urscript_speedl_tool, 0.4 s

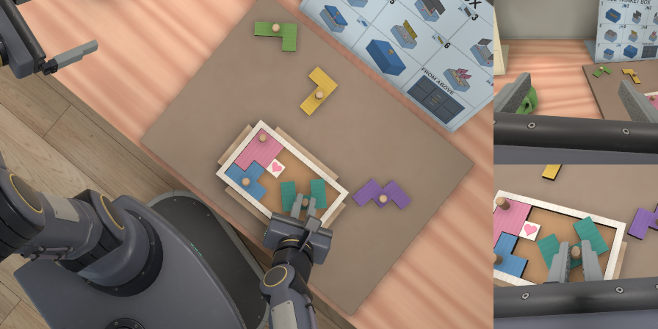R 117 1294 0, 21 74 64, 95 0 -31, 14. L -273 1098 297, 79 39 47, 54 -10 -84, 110. Camera 1384, 1 100 6, 100 -1 0

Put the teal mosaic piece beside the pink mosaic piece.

speedl(in_tool([0.036, -0.057, 0.034, 0.69, -0.01, -0.77]), a=5) # right
rq_move(234) # right
speedl(in_tool([0.000, 0.001, 0.000, 0.00, 0.00, 0.00]), a=5) # left
rq_move(0) # left
